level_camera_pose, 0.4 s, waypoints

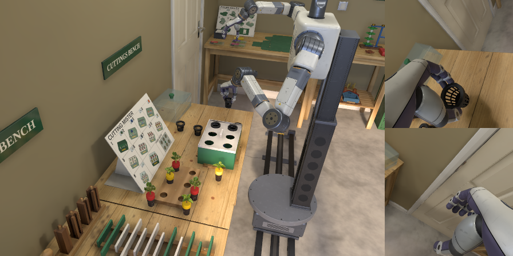R 264 591 2016, 0 100 0, -97 0 26, 65, tips 15 7 125, 21 87 125, 4 87 125, -12 88 122, -27 88 109. L 225 801 1551, -1 100 0, 55 1 -83, 43, tips 15 -18 124, 24 -75 125, 6 -76 125, -10 -41 57, -21 -40 52. Base. Camera 1771, 1 54 84, 100 -2 0
R566648754500600500403500526065t500500500i500500500m500500500r500500500l500500500 L556700638499600500555501417043t500500500i500500500m500500500r500500500l500500500 B500500500

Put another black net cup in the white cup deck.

Rl500502500 L547696614499600500545501411028t501488498i499506499m500506498r499499499l500499499
